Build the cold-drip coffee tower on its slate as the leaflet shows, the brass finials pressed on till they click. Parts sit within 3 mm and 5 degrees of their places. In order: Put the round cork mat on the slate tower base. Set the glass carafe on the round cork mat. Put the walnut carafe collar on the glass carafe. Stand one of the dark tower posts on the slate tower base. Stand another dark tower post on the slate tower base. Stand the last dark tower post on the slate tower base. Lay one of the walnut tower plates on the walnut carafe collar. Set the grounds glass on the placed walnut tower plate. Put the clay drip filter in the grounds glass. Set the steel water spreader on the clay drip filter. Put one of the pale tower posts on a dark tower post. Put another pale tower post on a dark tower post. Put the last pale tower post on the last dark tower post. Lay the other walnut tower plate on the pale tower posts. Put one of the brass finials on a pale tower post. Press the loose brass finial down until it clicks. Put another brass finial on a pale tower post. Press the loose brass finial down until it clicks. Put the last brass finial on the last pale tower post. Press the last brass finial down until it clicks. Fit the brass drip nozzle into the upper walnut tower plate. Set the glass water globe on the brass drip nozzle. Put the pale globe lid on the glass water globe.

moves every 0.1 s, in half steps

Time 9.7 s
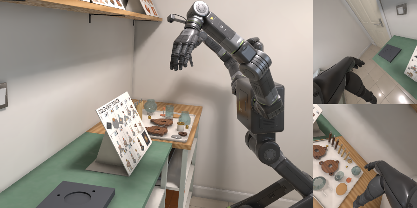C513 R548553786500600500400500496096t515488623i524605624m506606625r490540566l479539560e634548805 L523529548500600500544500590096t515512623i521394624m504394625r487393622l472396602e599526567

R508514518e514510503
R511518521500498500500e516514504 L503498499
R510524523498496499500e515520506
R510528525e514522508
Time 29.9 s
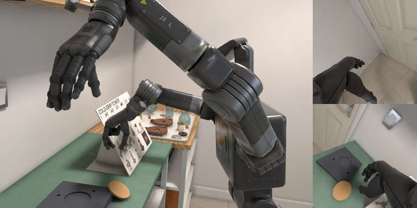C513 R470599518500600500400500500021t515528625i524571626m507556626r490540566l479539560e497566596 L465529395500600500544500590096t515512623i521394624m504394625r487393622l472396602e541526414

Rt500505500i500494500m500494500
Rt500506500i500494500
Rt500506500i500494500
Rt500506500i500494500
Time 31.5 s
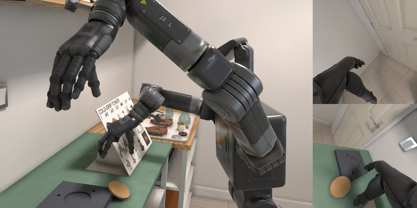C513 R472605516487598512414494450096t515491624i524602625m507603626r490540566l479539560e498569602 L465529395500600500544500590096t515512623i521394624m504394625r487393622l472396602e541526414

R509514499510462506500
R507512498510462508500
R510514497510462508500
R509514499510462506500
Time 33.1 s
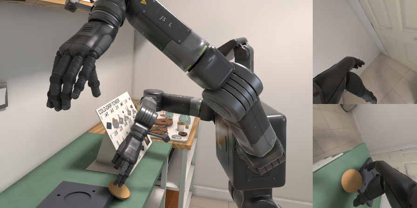C513 R476625514456589509497509400096t515491624i524602625m507603626r490540566l479539560e502578611 L465529395500600500544500590096t515512623i521394624m504394625r487393622l472396602e541526414

R502518501
hold
R501502503
hold
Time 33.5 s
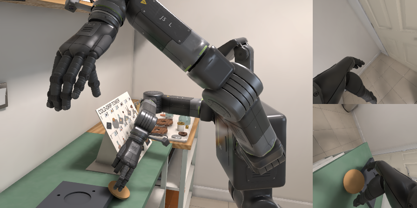C513 R476628514455589509498509400096t515491624i524602625m507603626r490540566l479539560e502580611 L465529395500600500544500590096t515512623i521394624m504394625r487393622l472396602e541526414

hold
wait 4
R502506501
R503516499499500502500
R504528500500500504500
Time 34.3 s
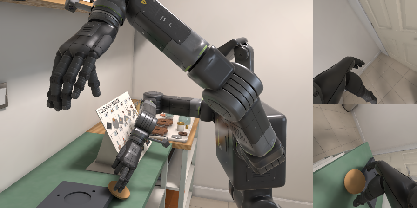C513 R476630514455589509498509400096t515491624i524602625m507603626r490540566l479539560e502581611 L465529395500600500544500590096t515512623i521394624m504394625r487393622l472396602e541526414

R504534500
R503530499
R502524501499500502500t500503500i500496500m500498499
R502514501t500506500i500494500m500496499
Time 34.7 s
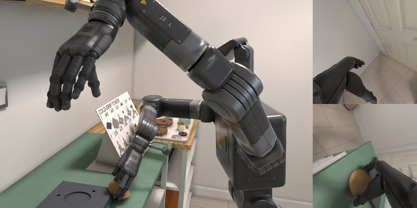C513 R476636513453588509497509400095t515492624i524601625m507602625r490540566l479539560e502585611 L465529395500600500544500590096t515512623i521394624m504394625r487393622l472396602e541526414

Ri500494500m500495500
R501500503t500505500i500494500m500494500
Rt500506500i500494500m500494500
Rt500501500i500499500m500495500
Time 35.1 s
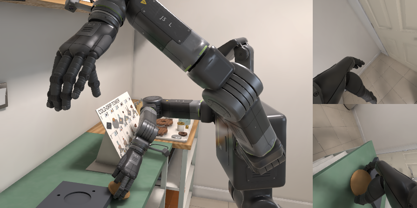C513 R476637513453588509497509400082t515498624i524594625m507595625r490540566l479539560e502586611 L465529395500600500544500590096t515512623i521394624m504394625r487393622l472396602e541526414

R502498501m500494500
Rt500505501i499497501m500499501
Rt500512501i499494501m500498500r500500498l500500498
Rr500500497
Rm500497500r500500497l501500497
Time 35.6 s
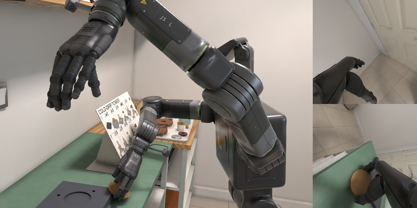C513 R476637513453588509497509400080t515499624i524593625m507594625r490540565l479539558e502586611 L466529395500600500544500590096t515512623i521394624m504394625r487393622l472396602e541526414

Rr500500497
Rr500500497l501500498
Rr500500497l500500498
hold
Rr500501497l500500498
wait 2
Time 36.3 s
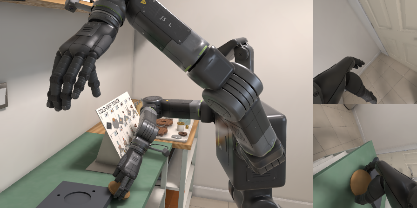C513 R476637513453588509497509400080t515499624i524593625m507594625r490541559l479539554e502586611 L465529395500600500544500590096t515512623i521394624m504394625r487393622l472396602e541526414

R502488501r500501499l500501499
R500474500
R491454496497504497500i500495500m500497500r499501499l500501499e495468496
R480442490497510492500t500504500i500496500m500496500r499501499l500501499
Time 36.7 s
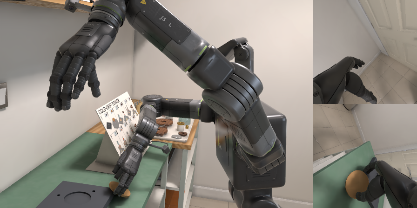C513 R476633513454588509497508400067t516508625i523588626m507591625r490541558l479540553e501583610 L465529395500600500544500590096t515512623i521394624m504394625r487393622l472396602e541526414

R464444482492516486500t499499500i500501500m500498500r500499508l500499507
R472468485494512487500t500502500i500497500m500495500
Rt500502500m500495500
R499498502m500495500
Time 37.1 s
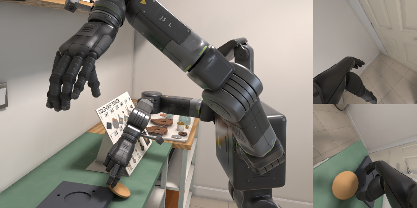C513 R471626510461592509490506401061t515510625i523585626m507585625r490540565l478539559e500579607 L465529395500600500544500590096t515512623i521394624m504394625r487393622l472396602e541526414

R501498503t500503500i500497500m500495500
Rt500503500i500496500m500495500
Rm500495500
Rt500503500i500496500m500495500
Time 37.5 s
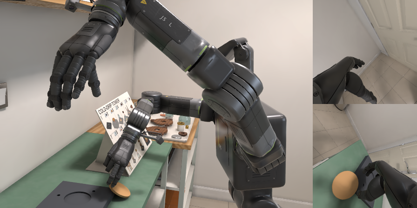C513 R471626510461592509490506401052t515513625i523581626m506579626r490540566l478539560e500579607 L466529395500600500544500590096t515512623i521394624m504394625r487393622l472396602e541526414

Rt500504500i500495500m500495500
Ri500495500m500495500
Rt500504500i500494500m500495500
Rt500505500i500494500m500495500
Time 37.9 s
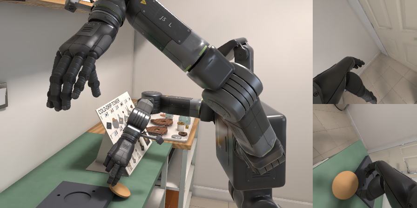C513 R471626510461592509490506401042t515517625i523575626m506573626r490540566l478539560e500579607 L465529395500600500544500590096t515512623i521394624m504394625r487393622l472396602e541526414

Ri500494500m500495500
Rt500505500i500494500m500495500
Rt500505500i500494500m500494500
Rt500506500i500494500m500494500
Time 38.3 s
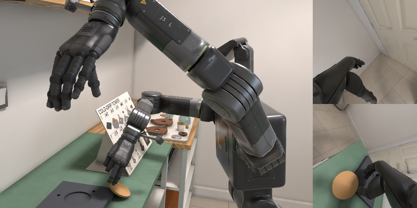C513 R471626510461592509490506401029t515523625i523567626m506566626r490540566l478539560e500579607 L465529395500600500544500590096t515512623i521394624m504394625r487393622l472396602e541526414

Rt500506500i500494500m500494500
Rt500506500i500493500m500494500
Rt500506500i500493500m500494500
Rt500506500i500493500m500494500
